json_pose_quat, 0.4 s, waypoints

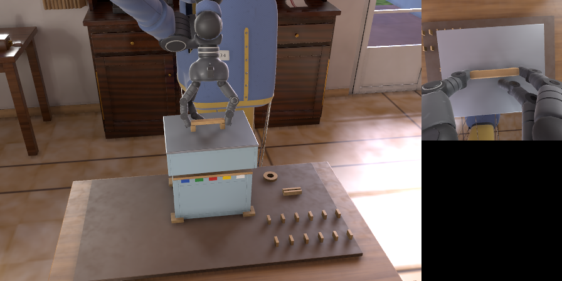R 728 -166 296, 31 -3 -95, -11 -99 -1, 73, tips 0 -53 177, 15 62 178, -15 24 174. Base. Camera 1803 -281 893, -84 9 -53, 11 99 -1
{"arm": {"position": [0.728, -0.166, 0.296], "rotation": [0.006, 0.986, -0.055, 0.159], "gripper": 0.073, "thumb": [0.000, -0.053, 0.177], "index": [0.015, 0.062, 0.178], "middle": [-0.015, 0.024, 0.174]}, "base": [0.000, 0.000, 0.000]}

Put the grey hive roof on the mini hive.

{"arm": {"position": [0.728, -0.163, 0.293], "rotation": [0.009, 0.988, -0.061, 0.143], "gripper": 0.058, "thumb": [0.000, -0.025, 0.172], "index": [0.015, 0.023, 0.174], "middle": [-0.015, 0.023, 0.174]}}
